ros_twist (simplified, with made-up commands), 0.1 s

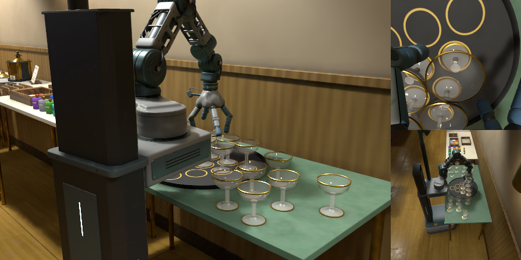R 511 171 814, 0 0 -100, 76 -65 0, 105, tips 0 -62 158, 130 0 132, 0 62 158, -130 0 132. Base. Camera -729 -753 1227, 75 61 -26, 62 -78 -2

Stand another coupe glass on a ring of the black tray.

twist: {linear: {x: -0.052, y: -0.068, z: 0.125}, angular: {x: 0.00, y: 0.00, z: 0.09}}
gripper: {position: 0.105}
thumb: {thumb_x: 0.000, thumb_y: 0.000, thumb_z: 0.000}
index: {index_x: 0.000, index_y: 0.000, index_z: 0.000}
middle: {middle_x: 0.000, middle_y: 0.000, middle_z: 0.000}
ring: {ring_x: 0.000, ring_y: 0.000, ring_z: 0.000}
cmd_vel: {linear: {x: 0.000, y: 0.000}, angular: {z: 0.00}}
